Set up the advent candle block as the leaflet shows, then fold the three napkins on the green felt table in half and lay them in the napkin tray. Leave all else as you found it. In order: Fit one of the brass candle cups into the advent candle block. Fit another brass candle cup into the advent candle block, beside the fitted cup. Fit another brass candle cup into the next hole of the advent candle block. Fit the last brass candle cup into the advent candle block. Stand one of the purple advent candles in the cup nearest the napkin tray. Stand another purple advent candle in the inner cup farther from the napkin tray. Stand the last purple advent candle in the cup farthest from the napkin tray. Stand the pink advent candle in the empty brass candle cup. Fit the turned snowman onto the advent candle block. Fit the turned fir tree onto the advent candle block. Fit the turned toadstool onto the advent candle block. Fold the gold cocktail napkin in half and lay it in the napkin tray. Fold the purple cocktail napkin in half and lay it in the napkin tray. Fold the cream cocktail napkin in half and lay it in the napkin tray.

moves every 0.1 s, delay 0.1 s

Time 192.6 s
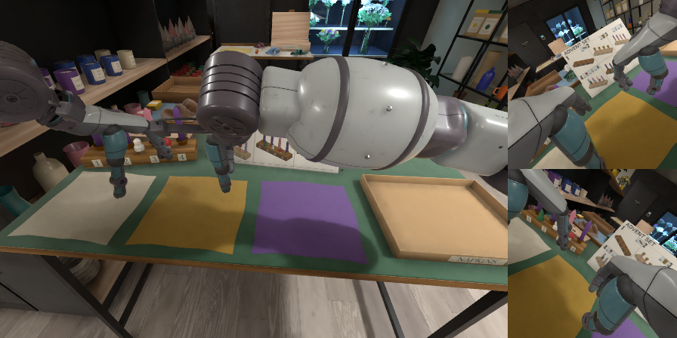C537 R483579348500600501486499599045t521525653i530590655m505590654e601541310 L438573349510600498464502407119t521513652i530370654m506370654e339564261 E504537

L504502503500498502500e498483504
L503502503500498502500e498484503
L502502503500498502500e499485503
L501503503500498502500e498485502
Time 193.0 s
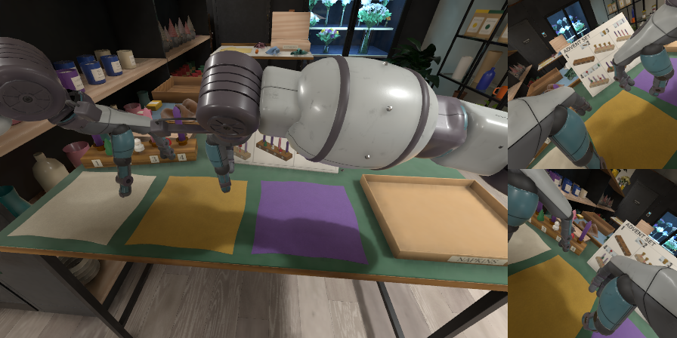C537 R483579348500600501486499599045t521525653i530590655m505590654e601541310 L440574350506600497467500405119t521513652i530370654m506370654e339558263 E504537

L500503502500498501500e499486501
L499502502500498501500e498487500
L498502502500498501500e500487501
L498502502500498502500e499488501
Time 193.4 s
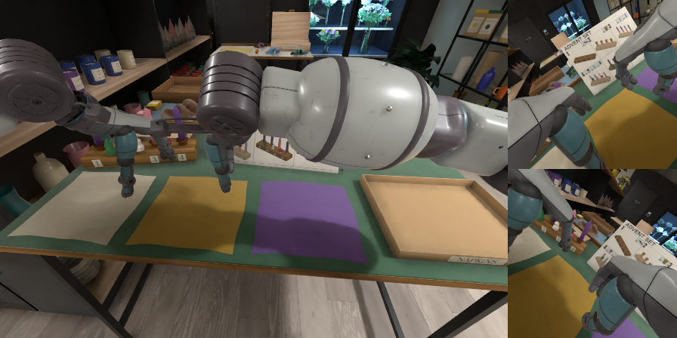C537 R483579348500600501486499599045t521525653i530590655m505590654e601541310 L440575351504600497470499405119t521513652i530370654m506370654e338552264 E504537

L498502502500498501500e499489500
L498502502499498501500e498490500
L497502502499497501500e499490500
L496502502e499491499
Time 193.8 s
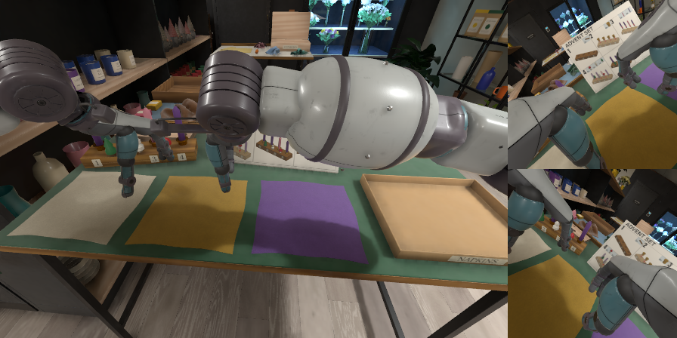C537 R483578348500600501486499599045t521525653i530590655m505590654e601541310 L439576352502600497473497404119t521513652i530370654m506370654e338547264 E504537

L497502501500498501500e498492498
L497503500500498501500e499493499
L497501501500498501500e499493499
L497501501e499496499
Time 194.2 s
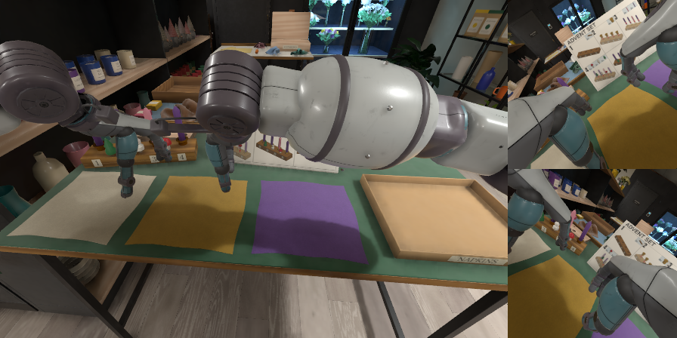C537 R483578348500600501486499599045t521525653i530590655m505590654e601541310 L437577353501600496476497403119t521513652i530370654m506370654e337544264 E504537

L498501501500499501500e500494500
L498501501
L499501501500499500500
L498501500500499500500
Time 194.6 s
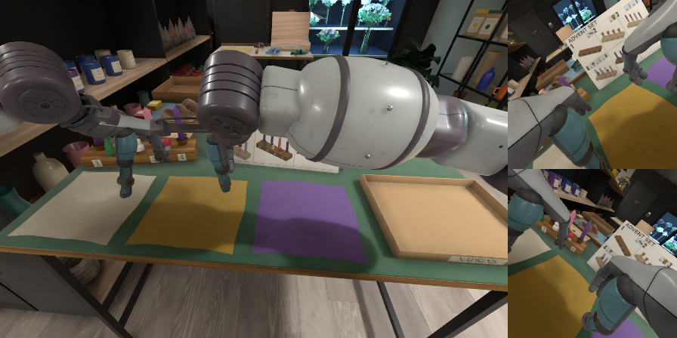C537 R483579348500600501486499599045t521525653i530590655m505590654e601541310 L436577353500600496477496403119t521513652i530370654m506370654e337542263 E504537

hold
L499500500
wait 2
R500502501t501499500i500501500m500502500 L501502501t500499500i500501500
R501504501499501500500i500502500 L501505501t500494501i500504501m500502500
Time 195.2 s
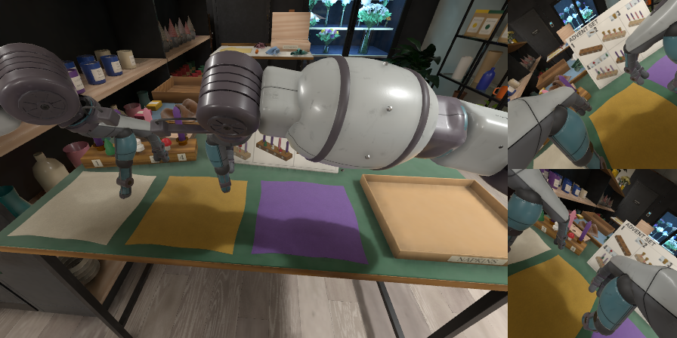C537 R483579348500600501486499599045t521525653i530590655m505590654e601541310 L436577353500600496478497402119t521514652i530370654m506370654e337542263 E504537

R501507501499502500500t500498500i500503500m500503500 L501507502500501500500t500498501i500502501m500503500e500497500
R502508502499502500500i500502500m500501500 L501509502500502500500t500496501i500504501m500505500e500499500
R502510502499502500500t500497500i500503500m500503500 L502509502500502500500t500496500i500505500m500505500
R502510502499502500500t500498500i500501500m500501500 L503511501500502500500t500494500i500505500m500505500
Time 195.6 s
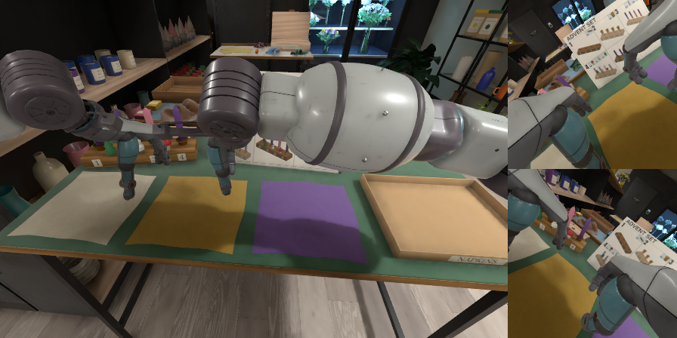C537 R484581349500600499489501599049t521524653i530593655m505593654e601542310 L436580354500600496476496403114t522509653i530375655m506374654e337541263 E504537

R501510502499502500500t500496500i500503500m500503500 L502510502500502500500t500495500i500504500m500505500
R501510502499502500500t500498500i500501500m501501500 L502511501500502500500t500495500i500505500m500505500
R501510501499502500500t500496500i500504500m501504500 L501511502t500494500m500505500
R501510501t500499500i500501500m500501500 L502511501500501500500t500494500i500504500m500505500
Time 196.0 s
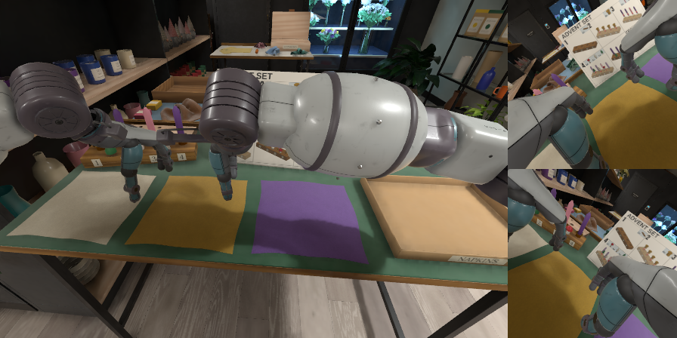C537 R484585349500600498491502600055t521520653i530595655m506595654e601545310 L437584354500600496474496404100t522502653i530382655m506380654e337543264 E504537

R501511502499501500500t500496500i500504500m500504500 L501511501500501500500t500494500i500504500m500505500
R502511502499502500500t500499500i500501500m500501500e501503499 L501510501500502500500t500494500i500506500m500506500
R501510501t500495500i500504500m500504500 L501511501t500494500i500504500m500505500
R501510500t500499500i500501500m500501500 L501511501t500495500i500505500m500506500
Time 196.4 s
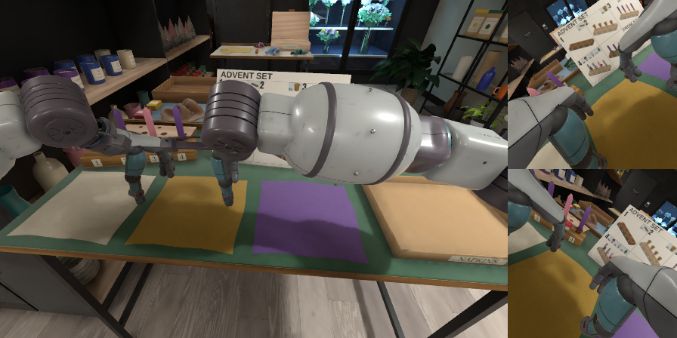C537 R485590350500600496494503600061t521518653i530598655m506599654e601548310 L438589355499600496472496404086t522494653i530388655m506387654e337544264 E504537

R500511500t501496500i500504500m500504500 L501512500t500495500i500504500m500505500
R500510501t501499500i500501500m500501500 L500510501t500495500i500504500m500505500
R500510501 L500510500t500495500i500504500m500505500
R500511500t500502500i500498500m500498500 L500511500t500496500i500504500m500505500
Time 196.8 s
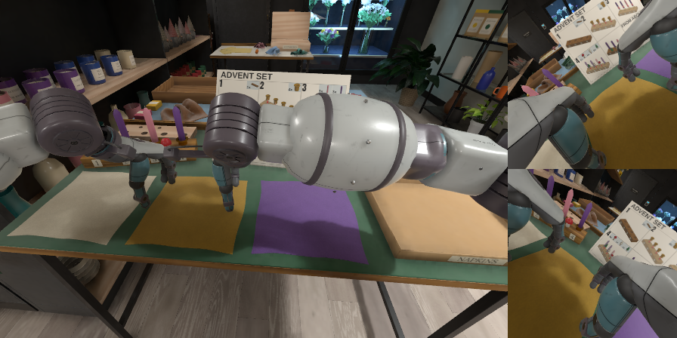C537 R485594350500600497494503600067t522515653i530601655m506602654e601550309 L438593355499600496472496404075t522488653i530393655m506393654e337546264 E504537

R500511499t500504500m500499500 L500511500t500496500i500504500m500505500
R500510499t500508500i499496500m500498500 L500511500t500496500i500505500m500505500
R500510500t500502500i500498500m500498500 L500511500i500505500m500505500
R500510500t500502500i500497500e501503499 L500511500t500496500i500505500m500505500
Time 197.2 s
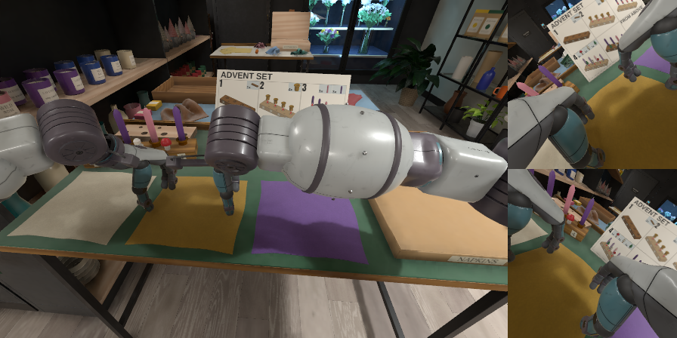C537 R485598350500600497494503600061t522518653i530599655m506600654e601552309 L438597355499600496472496404066t522484653i529397655m506399654e337547263 E504537

R500510500t500499500e501503499 L500510500t500499500i500501500m500501500
R500508500t500499500i500499500e501503499 L500508500t500493500i500504500m500502500
R500507500t500503500i500498500m500499500e499502500 L500507499t499500500i500501500
R500505500t500501500i500499500e500501500 L500505500t500499500i500502500
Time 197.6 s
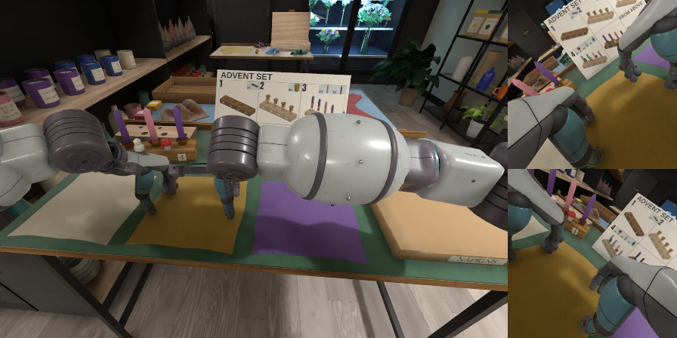C537 R485602350500600497494503600058t522519653i530597655m506599654e602554309 L438602355499600496472496404056t522479653i529403655m506403654e337548263 E504537

Ri500498500 Li500501500m500501500
Ri500500499m500498500 L500501500
Ri500501500
Ri500501500
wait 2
